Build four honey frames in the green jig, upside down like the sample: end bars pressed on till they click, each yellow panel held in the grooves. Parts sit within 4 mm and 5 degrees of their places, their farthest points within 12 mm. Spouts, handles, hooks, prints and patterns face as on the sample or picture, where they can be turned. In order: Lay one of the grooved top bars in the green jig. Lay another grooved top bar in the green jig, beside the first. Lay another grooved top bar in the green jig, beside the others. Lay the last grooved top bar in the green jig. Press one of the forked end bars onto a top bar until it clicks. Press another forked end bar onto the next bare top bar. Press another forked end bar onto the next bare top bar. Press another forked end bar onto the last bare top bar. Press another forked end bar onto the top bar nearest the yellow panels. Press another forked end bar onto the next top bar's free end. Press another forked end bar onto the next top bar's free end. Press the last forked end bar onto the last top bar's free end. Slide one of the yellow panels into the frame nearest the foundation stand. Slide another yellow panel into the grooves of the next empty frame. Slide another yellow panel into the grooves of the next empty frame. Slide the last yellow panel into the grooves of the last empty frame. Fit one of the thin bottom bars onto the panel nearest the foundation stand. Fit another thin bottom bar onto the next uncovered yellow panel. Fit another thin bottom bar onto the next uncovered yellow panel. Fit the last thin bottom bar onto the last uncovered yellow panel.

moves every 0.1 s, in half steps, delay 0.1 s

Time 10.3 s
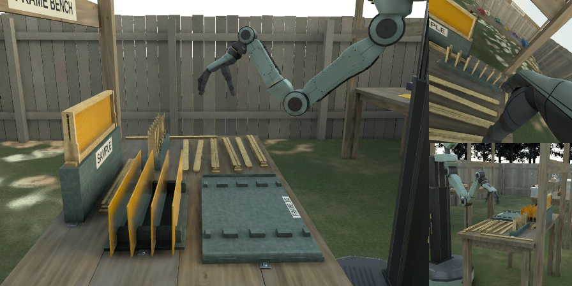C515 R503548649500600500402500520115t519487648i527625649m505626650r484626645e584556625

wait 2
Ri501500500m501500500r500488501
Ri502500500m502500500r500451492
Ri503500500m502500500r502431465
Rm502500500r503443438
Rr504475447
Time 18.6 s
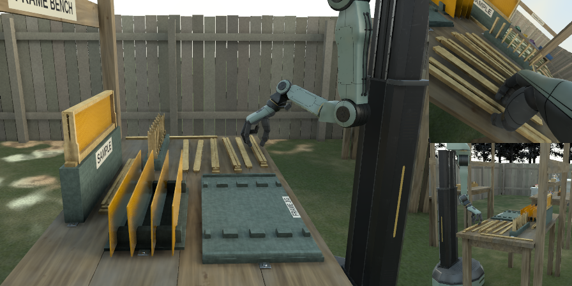C515 R545603644498600500400498497033t520530648i531582650m508582650r486548580e623558579

R498514499t500503500i500495500m500495500
R500508500t500504500i500495500m500495500
Ri500495500m500495500
Rt500502500i500499500m500499500
Rt500508498i499497499m500498499r500500497
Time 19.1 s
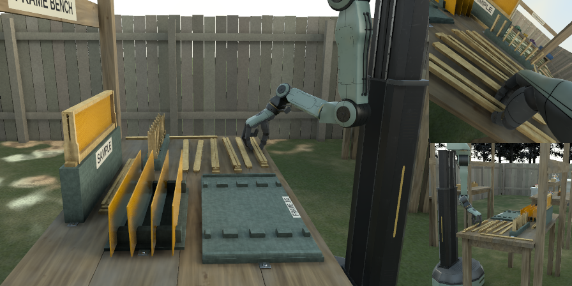C515 R545606644498600500400498497024t520532649i531575650m508576650r486548580e623558578

Rt501515496i499494498m500495497r500500496
Rt501516496i499493498m500493497
Rt501517496i499491497m500492497r500500496
Rt501516496
R500498500r500500497
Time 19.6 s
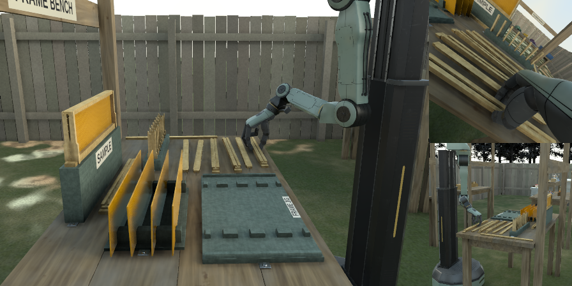C515 R545606644498600500400498497022t520534648i531575650m508575649r487548575e623558578

R500488500r500501497
R499474497
R492458490r500501497
R484448477
R468462455r500501497
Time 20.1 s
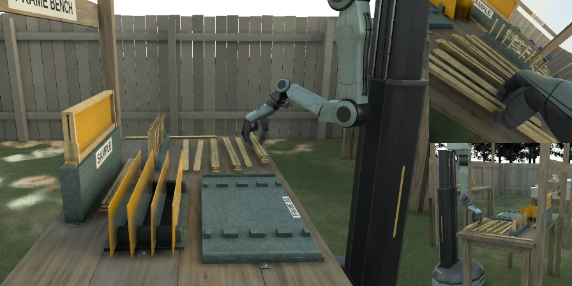C515 R544599642498600500400498497022t520534648i531575650m509575649r486550570e623558579

R451482434
R444492426
R445496424t502516496r500502499
R445498424
R445498424
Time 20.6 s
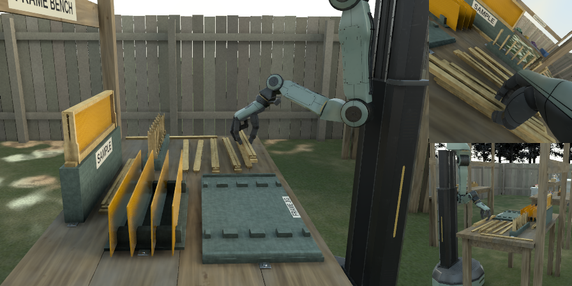C515 R530595624499600500400499497022t520534649i531575650m509575649r486552567e629557580

R443498423
R443498423
R442498421
R443498414
R445498409499498502500
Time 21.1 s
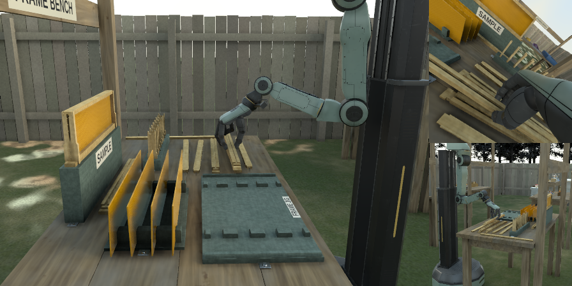C515 R514595602499600500400499497022t520534649i531575650m509575649r486552567e627558587

R449496406
R455498402
R460498400
R465496398
R473496395
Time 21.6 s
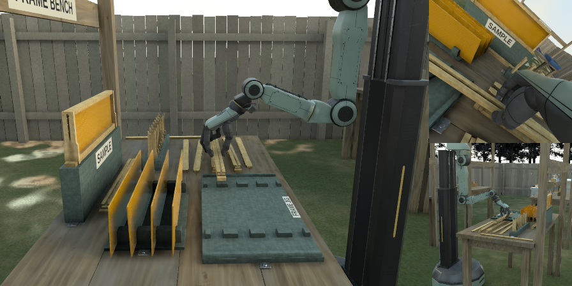C515 R500594572498600501400498496022t520534649i531575650m509575649r486552567e614559591

R480498394
R485498394
R489496394
R496496393
R503498393
